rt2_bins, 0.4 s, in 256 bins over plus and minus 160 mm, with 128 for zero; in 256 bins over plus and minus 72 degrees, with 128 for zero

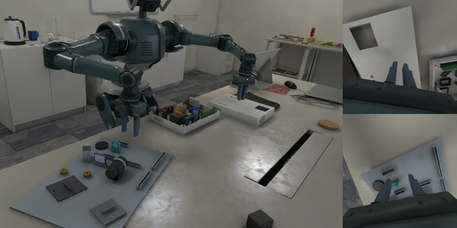R 397 -410 94, -1 1 -100, 99 15 -1, 46. L 509 273 104, 1 0 -100, -44 -90 -1, 16. Base. Camera 1093 -1048 578, -57 72 -40, 76 64 7

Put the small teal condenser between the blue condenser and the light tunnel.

0 110 101 127 128 128 144 149 128 128 128 128 128 128 218 128 128 128
